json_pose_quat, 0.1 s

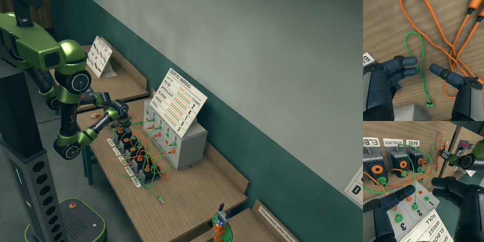R 417 -173 278, 41 57 -71, 4 77 64, 30, tips 0 -24 129, 12 22 130, -12 23 130. L 571 153 71, 0 0 -100, 77 63 0, 22, tips 0 20 130, 12 -19 131, -12 -19 131. Base. Camera -548 -1201 1359, 69 42 -59, 59 -80 11
{"right": {"position": [0.417, -0.173, 0.278], "rotation": [0.190, 0.091, 0.921, 0.328], "gripper": 0.030, "thumb": [0.000, -0.024, 0.129], "index": [0.012, 0.022, 0.130], "middle": [-0.012, 0.023, 0.130]}, "left": {"position": [0.571, 0.153, 0.071], "rotation": [0.002, -0.429, -0.904, 0.000], "gripper": 0.022, "thumb": [0.000, 0.020, 0.130], "index": [0.012, -0.019, 0.131], "middle": [-0.012, -0.019, 0.131]}, "base": [0.000, 0.000, 0.000]}

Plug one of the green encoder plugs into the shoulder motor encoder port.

{"right": {"position": [0.418, -0.173, 0.278], "index": [0.012, 0.023, 0.130]}, "left": {"position": [0.571, 0.153, 0.046], "rotation": [0.000, -0.428, -0.904, 0.000]}}
